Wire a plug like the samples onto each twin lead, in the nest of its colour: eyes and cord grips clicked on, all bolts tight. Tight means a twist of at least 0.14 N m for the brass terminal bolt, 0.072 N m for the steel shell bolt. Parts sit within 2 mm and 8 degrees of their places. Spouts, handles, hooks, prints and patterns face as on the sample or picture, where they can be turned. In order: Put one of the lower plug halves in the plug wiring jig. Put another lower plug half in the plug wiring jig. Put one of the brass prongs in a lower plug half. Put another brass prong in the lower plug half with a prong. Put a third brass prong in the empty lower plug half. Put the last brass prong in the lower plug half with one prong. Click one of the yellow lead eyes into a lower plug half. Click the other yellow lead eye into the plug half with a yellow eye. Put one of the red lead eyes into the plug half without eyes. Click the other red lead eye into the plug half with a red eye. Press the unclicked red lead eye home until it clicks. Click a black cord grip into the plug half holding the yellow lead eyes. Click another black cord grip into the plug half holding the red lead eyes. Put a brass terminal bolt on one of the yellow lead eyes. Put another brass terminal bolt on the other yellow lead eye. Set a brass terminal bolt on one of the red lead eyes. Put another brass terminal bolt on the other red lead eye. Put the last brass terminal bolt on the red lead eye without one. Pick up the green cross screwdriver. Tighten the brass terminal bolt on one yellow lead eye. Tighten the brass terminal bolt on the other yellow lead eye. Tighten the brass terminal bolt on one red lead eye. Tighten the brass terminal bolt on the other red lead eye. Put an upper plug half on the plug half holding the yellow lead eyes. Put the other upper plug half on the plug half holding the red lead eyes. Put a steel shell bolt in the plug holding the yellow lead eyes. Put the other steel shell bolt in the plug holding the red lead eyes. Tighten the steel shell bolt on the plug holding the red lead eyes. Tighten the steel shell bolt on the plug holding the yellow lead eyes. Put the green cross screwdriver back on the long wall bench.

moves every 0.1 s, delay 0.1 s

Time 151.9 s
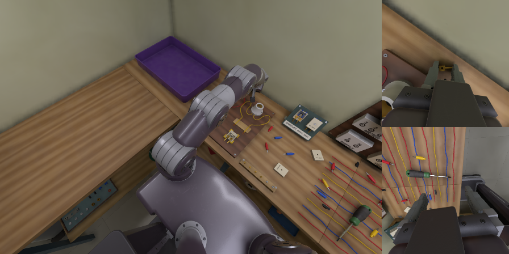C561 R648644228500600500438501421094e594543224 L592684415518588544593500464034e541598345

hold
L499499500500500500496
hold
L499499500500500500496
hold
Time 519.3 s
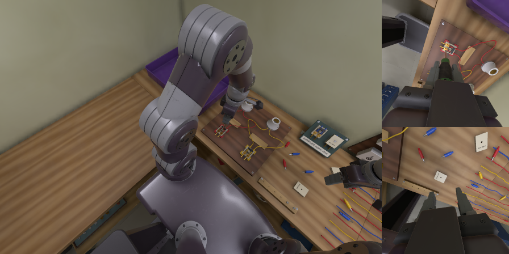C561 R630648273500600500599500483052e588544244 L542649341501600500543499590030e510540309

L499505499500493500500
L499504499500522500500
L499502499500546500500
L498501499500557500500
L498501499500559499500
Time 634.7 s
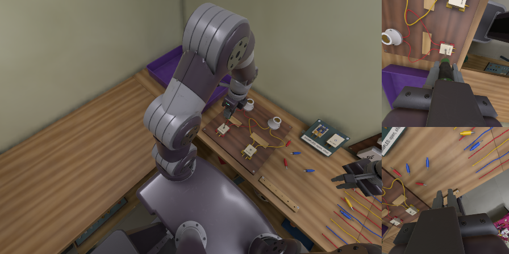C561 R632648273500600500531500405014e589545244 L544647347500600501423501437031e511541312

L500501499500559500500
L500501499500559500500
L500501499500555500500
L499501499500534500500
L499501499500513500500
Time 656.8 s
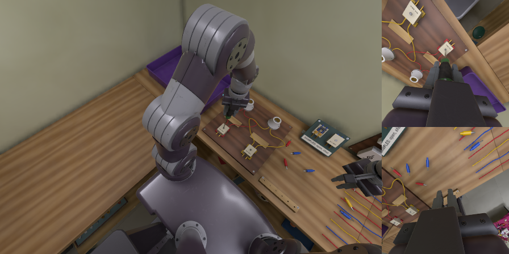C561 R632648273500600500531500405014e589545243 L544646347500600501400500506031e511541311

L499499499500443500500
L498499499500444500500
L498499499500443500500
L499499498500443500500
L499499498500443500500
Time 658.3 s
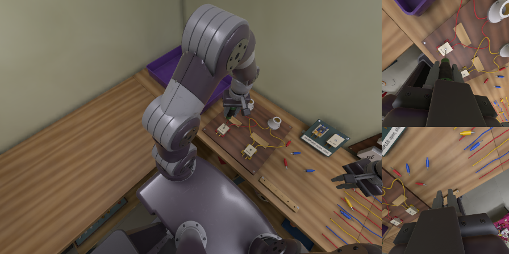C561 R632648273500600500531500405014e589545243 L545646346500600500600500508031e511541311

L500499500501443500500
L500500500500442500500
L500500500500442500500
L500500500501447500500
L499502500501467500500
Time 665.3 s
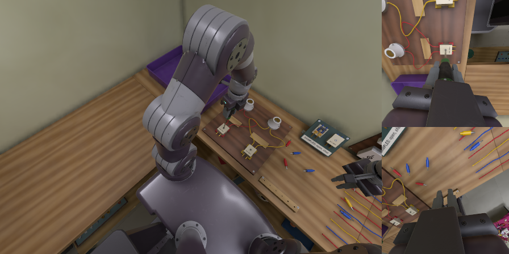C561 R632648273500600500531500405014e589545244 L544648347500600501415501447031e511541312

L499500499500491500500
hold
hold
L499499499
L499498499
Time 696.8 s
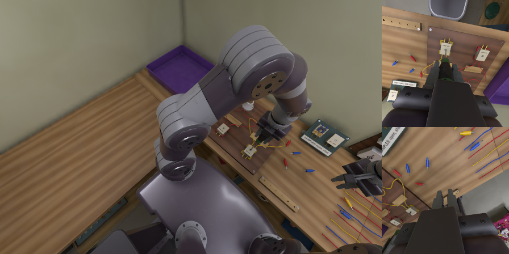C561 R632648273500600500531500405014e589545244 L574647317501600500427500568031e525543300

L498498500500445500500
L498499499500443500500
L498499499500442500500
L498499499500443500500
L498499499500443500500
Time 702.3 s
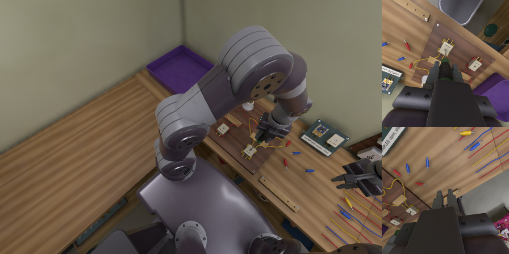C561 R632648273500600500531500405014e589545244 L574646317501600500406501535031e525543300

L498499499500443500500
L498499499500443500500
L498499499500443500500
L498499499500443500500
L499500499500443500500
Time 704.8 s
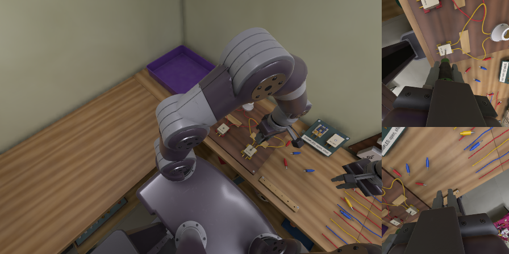C561 R632648273500600500531500405014e589545244 L574648316501600500598499519031e526544300

L498501500500557500500
L498501500500556500500
L498501500500556500500
L498501500500557500500
L498501500500557500500
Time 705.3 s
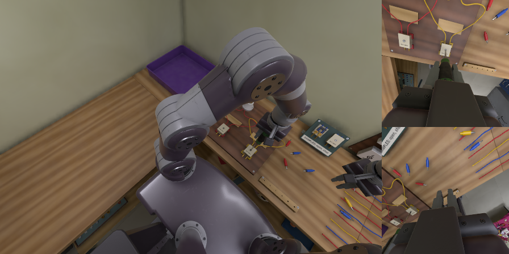C561 R632648273500600500531500405014e589545244 L574648316501600500564500423031e526544300

L498501500500557500500
L498501500500557500500
L498501500500557500500
L498501500500556500500
L499501500500557500500
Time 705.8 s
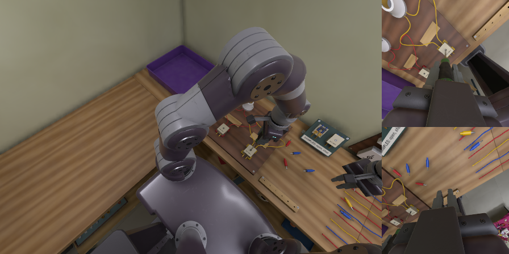C561 R632648273500600500531500405014e589545244 L574648317501600500463501407031e525544300

L499501500500557500500
L499501500500557500500
L499501500500557500500
L499501500500557500500
L499501500500553500500
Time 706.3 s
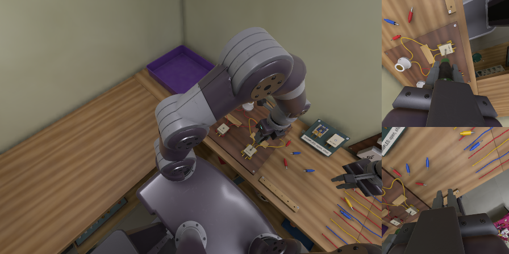C561 R632648273500600500531500405014e589545244 L574648317501600500401501488031e525544300

L499501499500533500500
hold
L499501500500503500500
hold
L499501500500505500500
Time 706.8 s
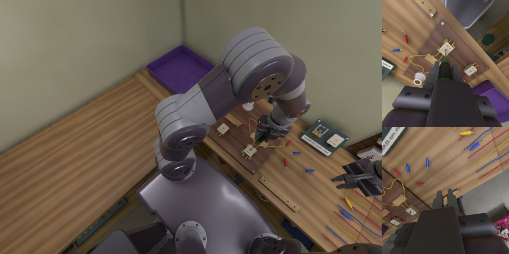C561 R632648273500600500531500405014e589545244 L574648317501600500404501526031e525544301

L499501499500526500500
L499501499500543500500
L499501499500533500500
hold
L499501500500503500500
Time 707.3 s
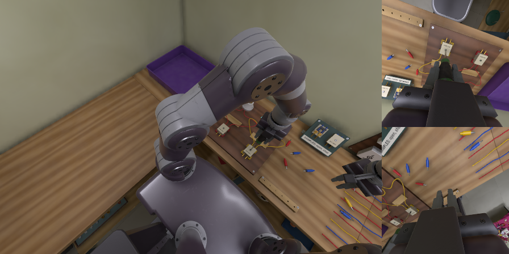C561 R632648273500600500531500405014e589545244 L574648317501600501424500565031e526544301

hold
L499501500500500500500
L498501500500494500500
L498500500500489500500
L498500499500492500500
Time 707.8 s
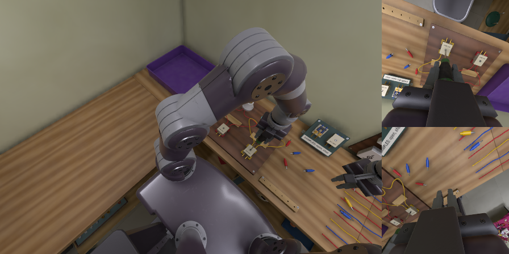C561 R632648273500600500531500405014e589545244 L574648317501600500420501560031e526544301

L499500499500497500500
hold
hold
L499499500
L499498500
L499497500
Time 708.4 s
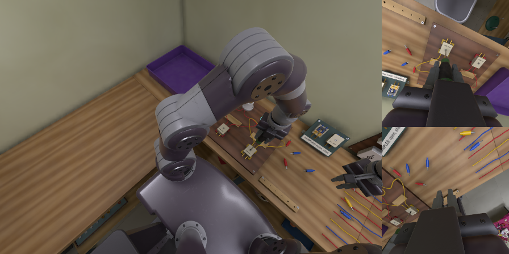C561 R632648273500600500531500405014e589545244 L574648317501600500417500556031e525544300

L499496500
L499494499
L499492499
L499493500
L499496500
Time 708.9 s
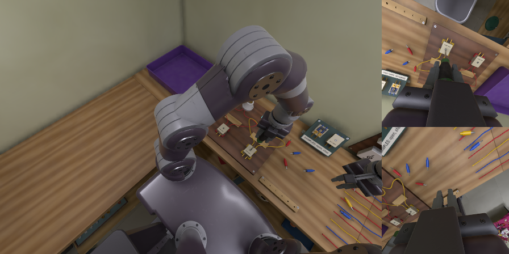C561 R632648273500600500531500405014e589545244 L574645317501600500417501556031e524543300

hold
hold
L499493500
L499487500500498500500
L501489499498489498500
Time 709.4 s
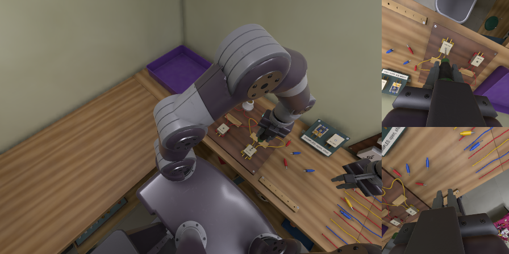C561 R632648273500600500531500405014e589545244 L574643317501600500417501556031e523542300

L505494498496480495500
L507498498494472494500
R499499500501499500540 L509499498492467494500
R498498501502496500540 L510499498491465494500
R496496502503491501534 L510499498490465495500
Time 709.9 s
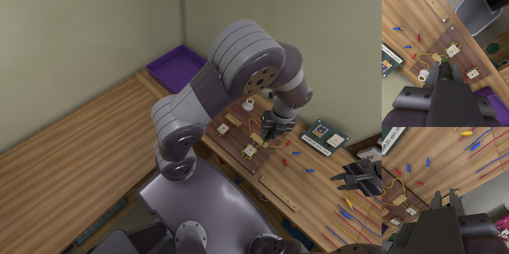C561 R632648273500600501532501405038e589545243 L578641316512599492401513510031e521541300

R493494504506482502500 L509498498489465496500
R491492507509474502500 L509498498487465496500
R490491509512469501500 L509498497486466496500
R489490510514467501500 L509498498485467498500
R489490509515466499500 L509498498484467499500
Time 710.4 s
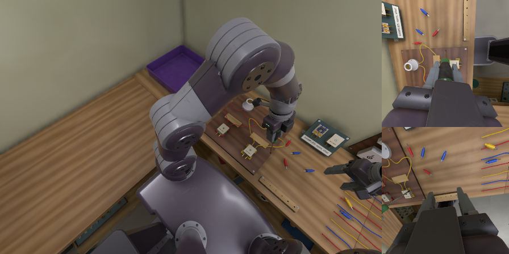C561 R628645277493599516569516429056e587543240 L584640315528594482419513443031e520542303

R489490509515466497500 L509498498483467499500
R489489510516466496500 L509498497482468500500
R489489510517467495500 L509498498481469500500
R489489509518467493500 L509498498479469501500
R489489509518468491500 L509498498478470502500
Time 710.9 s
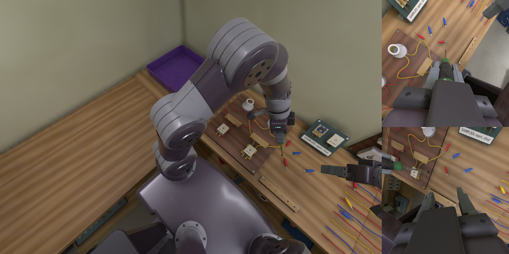C561 R622639282483591538597522491056e585542236 L590640314542586472468485406031e521543306

R489488509519469489500 L509497498478471502500
R488488509520470488500 L509497498478472503500
R489489509520472488500 L508498498478475503500
R489490510519474487500 L507498499480479503500
R486493514517478488500 L505499499484483503500
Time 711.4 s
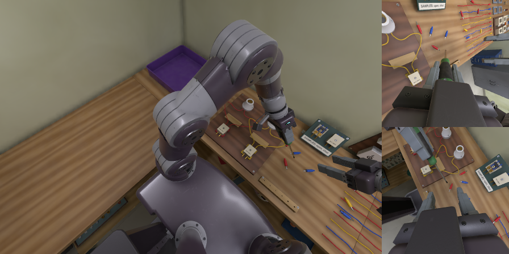C561 R617633288474578557587494548056e584543233 L596639313555575463518446418031e523546310

R482498519514483490500 L504500499488487502500
R479503522510489493500 L502501499491492501500
R478506524505494496500 L500501499495496501500
R481507522502498498500 L499500499498498500500
R484506518
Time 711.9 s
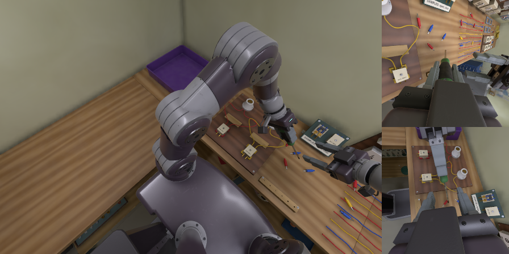C561 R607634299470570565571472564056e584544236 L598640313559570460534433434031e525548312

R488505513
R492503507 L499499500
R496501503
hold
hold
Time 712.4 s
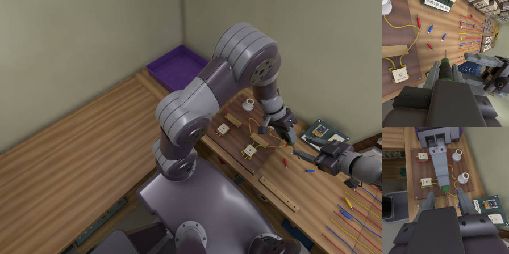C561 R603637305470570565572471564056e582545240 L598640313560570460534433434031e525548312

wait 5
R498502502
R496506506
R495511509
R494513511
R494512512
R494512510
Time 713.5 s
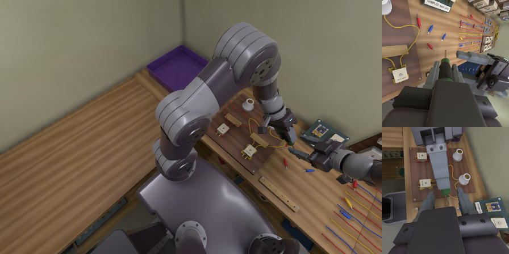C561 R601641308470570565571471564056e584547243 L598640313560570460534433434031e525548312

R496508507
R497505504500500501500
hold
hold
R499499499501500499460
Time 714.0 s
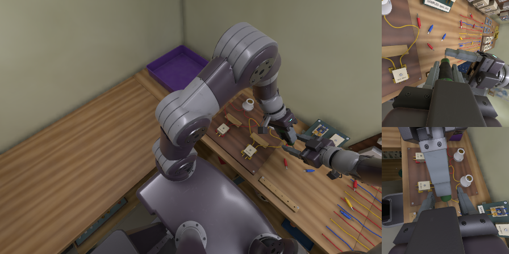C561 R599646312469570565572472564056e585550247 L597640313560570460534433434031e525548312

R499499500500500499460
R500499500500500500460
R499499500500500500490
R499499499500500500490
R499499499500500500490
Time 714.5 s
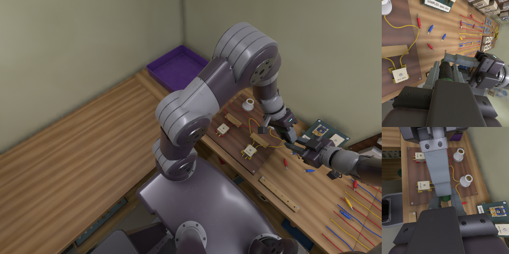C561 R599646312470570565571472564027e585550246 L597640313560570460534433434031e525548312

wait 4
L499499499500500500523
hold
hold
hold
L497497501
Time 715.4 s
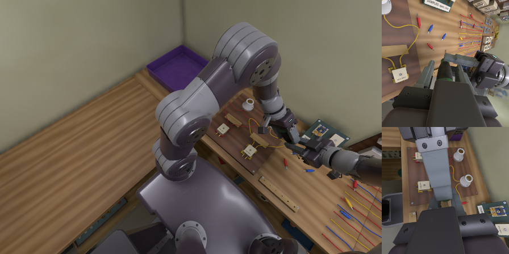C561 R599646312470570565571472564027e585550246 L598640313560570460534433434054e525548312

L492492504
L486484508
L480476513
L478474514
L480476513
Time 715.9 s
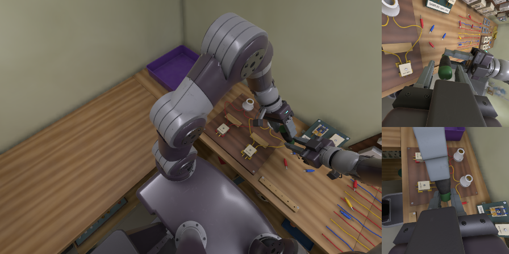C561 R599646312470570565571472564027e585550246 L591632317560570460534433434054e519544311

L485482509
L491488506
L495493503
hold
hold
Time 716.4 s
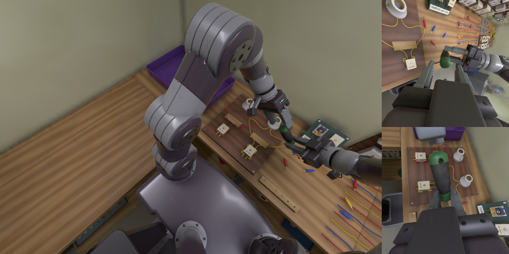C561 R600646312470570565571472564027e585550246 L585625321560570460534433434054e512540309

hold
R504500495498502502500 L494500504501499503500
R511503488496505503500 L487502511502498506500
R521507477492510505500 L478504521504496511500
R529510468487514508500 L469506530506494517500
R536513461484517509500 L463508536508493520500
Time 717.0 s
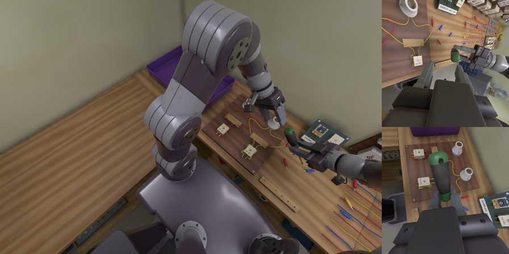C561 R605648307471573562578480559027e588550245 L580626326554576464543439433054e511539310

R542515456483520509500 L459509540509492522500
R544515454483522508500 L458508542510491522500
R543515453482522508500 L458507541510491522500
R542515454483522507500 L460507537510491520500
R544515454483524506500 L465505534510492517500
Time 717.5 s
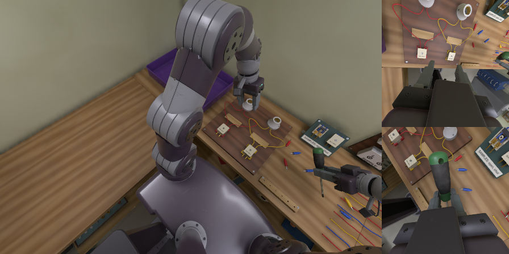C561 R627655284478585547595509528027e600552239 L558631348524596484571472435054e508538313

R543515453484524505500 L472504527509494514500
R543514453484525503500 L477503521507495511500
R544514453485525502500 L484501514505497507500
R543514454486525502500 L490501508503498505500
R543514454486526501500 L495500503
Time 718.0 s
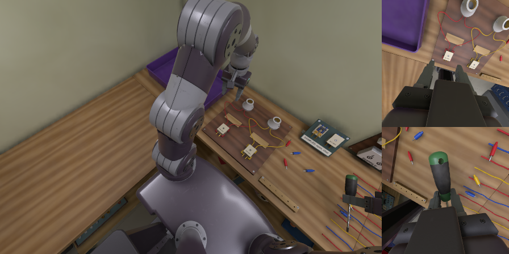C561 R651664258487595529596520479027e612559232 L544633362503600499581497442054e509539315

R544514453486526499500
R543513454487526498500 L499499500
R541513456487525497500
R536515461489522497500
R530517467492519497500
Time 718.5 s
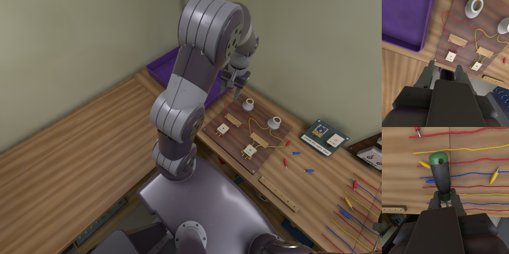C561 R674672234495599509574510434027e623571225 L543633363500600500582500443054e509539316

R520518478494513497500
R511519487496507497500
R505515494498503498500
R501509499
hold
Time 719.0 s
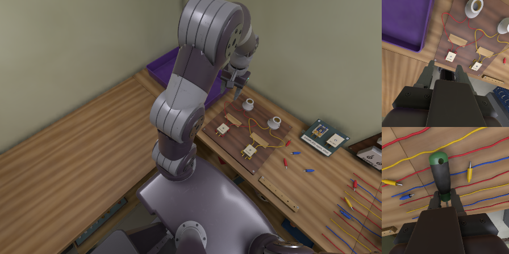C561 R684682223500600500559500419027e629583222 L543633363500600500582500443054e509539316

hold
R499499500
hold
hold
hold
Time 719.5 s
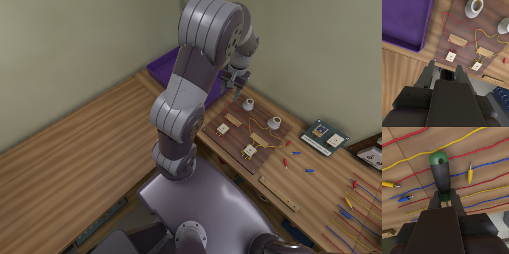C561 R685684223500600500559500419027e629584222 L543633363500600500582500443054e509539316

hold
R498498500
R498497501 L498500500
hold
hold
L498499500
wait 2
R498503500
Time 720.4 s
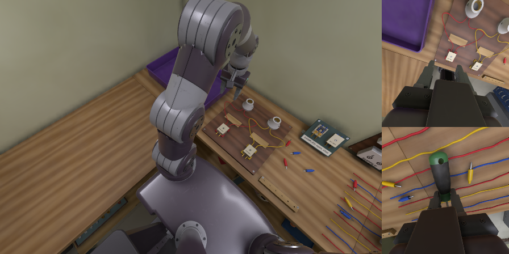C561 R685683223500600500559500419027e629584222 L543633363500600500582500443054e509539316

R499507500500501500500
R499511500
R499512500
R499510500
R499506499
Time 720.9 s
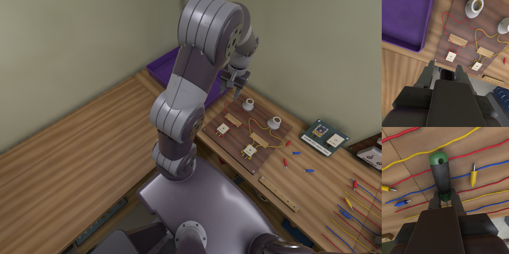C561 R685689223500600500558500418027e630587222 L543633363500600500582500443054e509539316

R498504500
R498502500
hold
hold
hold
R499501500500500500529
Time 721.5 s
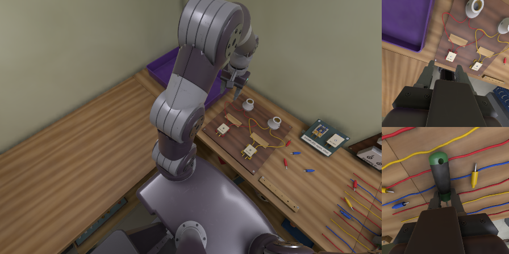C561 R685690223500600500558500418027e631589222 L543633363500600500582500443054e509539316

R499500500
R499494500
R499486500
R498478500
R497472501
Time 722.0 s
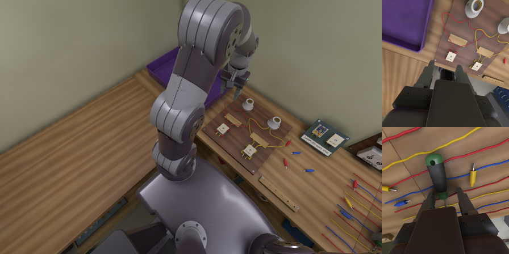C561 R684687223500600500558500418056e630587222 L543633363500600500582500443054e509539316

R495465504
R491461508500499500500
R480462519
R469467529500498501500
R463475536500497501500
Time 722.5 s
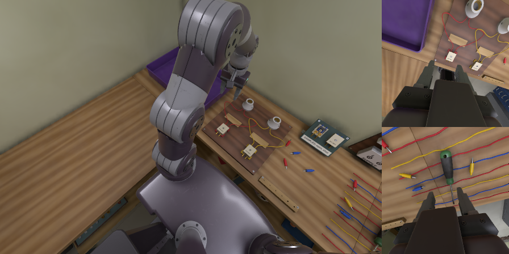C561 R679668229501600500559499419056e623571225 L543633363500600500582500443054e509539316

R459482539500497501500
R458486540500497501500
R459487540501497501500
R458487540501497501500
R458486540500497501500
